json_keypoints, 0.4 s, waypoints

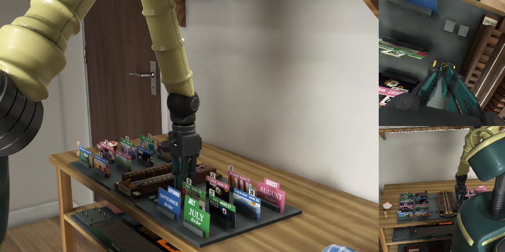R 637 -222 40, 0 1 -100, 36 93 1, 11. Camera -486 -1029 541, 80 56 -24, 57 -82 -2
{"arm": {"points": [636.4, -223.1, 160.2, 631.1, -236.8, 40.1, 642.1, -207.9, 40.3]}}

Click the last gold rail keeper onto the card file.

{"arm": {"points": [647.8, -220.0, 199.8, 643.4, -231.5, 79.7, 652.7, -207.2, 79.9]}}
